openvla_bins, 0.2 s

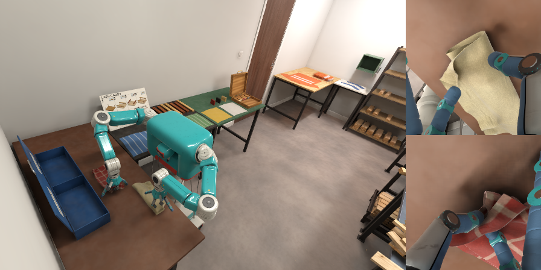R -544 340 1331, -16 80 57, -70 -50 51, 2, tips 0 6 119, 82 0 119, 0 21 120, -76 0 122. L -253 389 1231, -16 81 56, -50 42 -76, 45, tips 0 29 123, 94 0 110, 0 -29 123, -96 0 108. Base. Camera 1116, 15 -81 -56

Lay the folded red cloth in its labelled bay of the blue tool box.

128 128 128 128 128 128 0 128 128 128 130 128 127 128 128 128 128 128 128 128 128 128 128 128 128 91 128 128 128 128 128 128 128 128 128 128 128 128 128 128 128
